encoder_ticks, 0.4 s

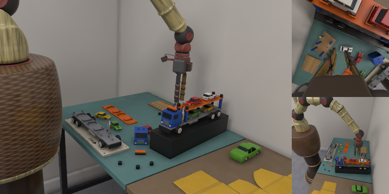R joints 20 47 33 58 0 43 50, 692 -238 145, -1 1 -100, -94 -34 1, 28. Torso joints 398. Base. Camera -354 -944 573, 72 62 -33, 66 -75 4
2275,2578,2422,2708,2051,2535,2615,28,398,0,0,2048

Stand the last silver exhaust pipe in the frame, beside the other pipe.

2267,2773,2298,2512,2047,2652,2836,28,398,0,0,2048
